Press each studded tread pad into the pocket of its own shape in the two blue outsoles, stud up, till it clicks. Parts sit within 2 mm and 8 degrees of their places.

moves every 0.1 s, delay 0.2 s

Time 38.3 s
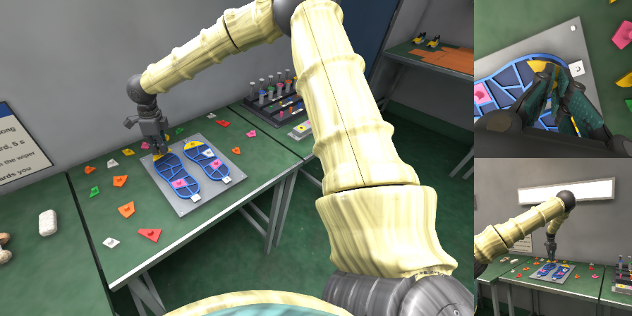C543 R429640406500600500498500600007e530525379

R501500500
hold
hold
hold
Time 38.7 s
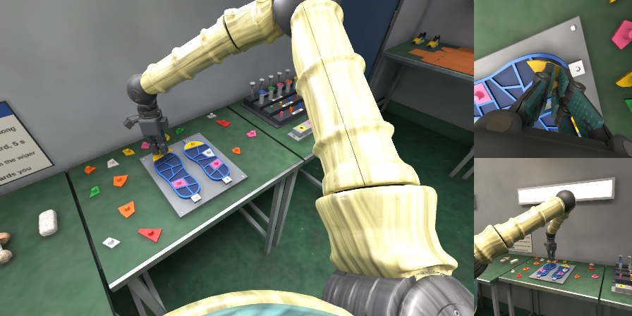C543 R429641406500600500498500600007e530525379

R500509500
R500517501
R500516501500499500500
R500510500501498500500
R500507499501501500500
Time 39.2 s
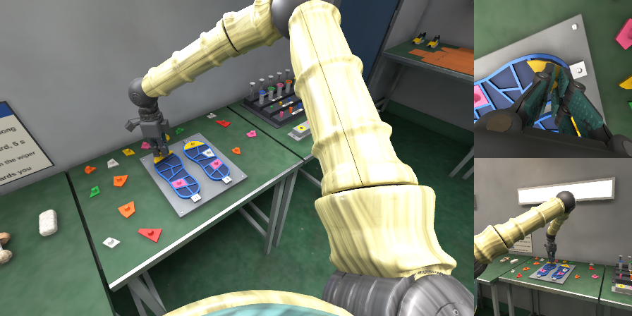C543 R429644407500600500498500600007e529526380

R500508499500504500500
R500515500e498510504
R500522500500499500500
R500524500
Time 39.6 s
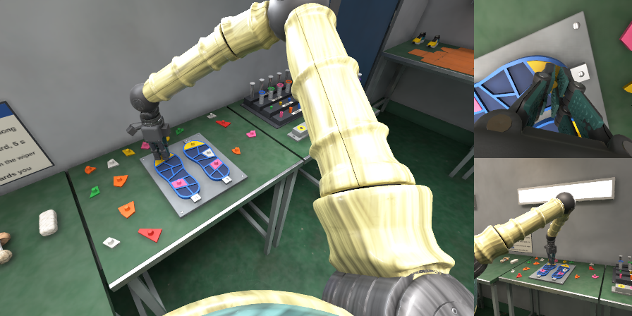C543 R429647407500600500500500600007e528527380

R500522500
R500511500
R501501500
R500498500
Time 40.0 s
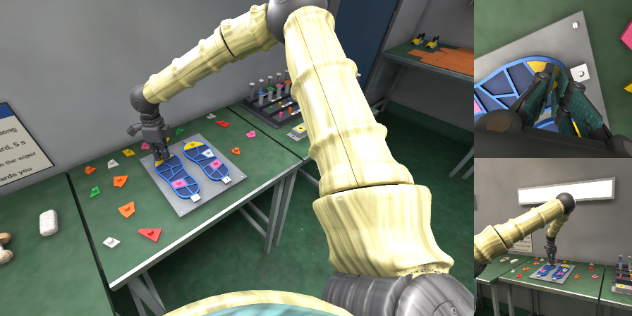C543 R429648408500600501500499600007e527529382

hold
hold
R499498500500499500510
R500498500500499500509
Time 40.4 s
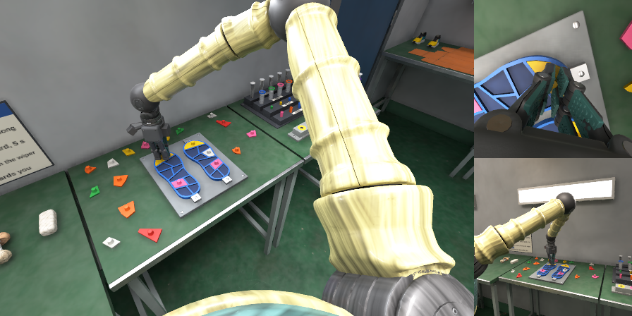C543 R429647407500600500500500600007e528527380

hold
hold
R500494499
R499483499e506495498
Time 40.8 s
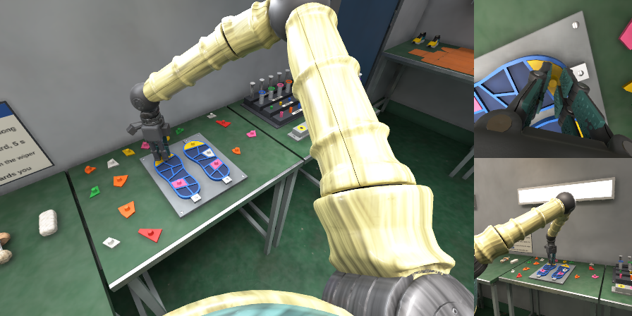C543 R429647407500600500499500600016e529527380

R494479504500497500504
R485485513500491500500
R475493523500486500508
R468498531500482500500
